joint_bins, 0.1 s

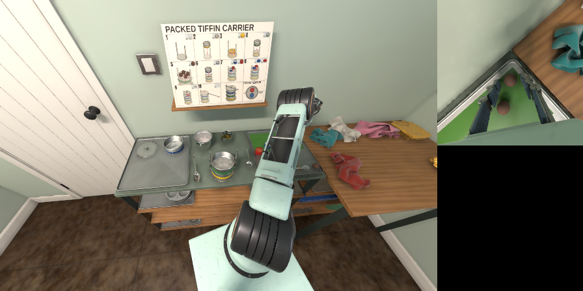R joints 42 66 -24 58 39 41 -33, 499 -593 39, 28 -25 -93, -66 -75 0, 54. Torso joints 353. Base. Head -20 48. Camera -6 108 687, 63 -23 -74, -34 -94 0

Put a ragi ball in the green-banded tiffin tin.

128 129 128 128 128 128 128 99 128 128 128 128 128 128
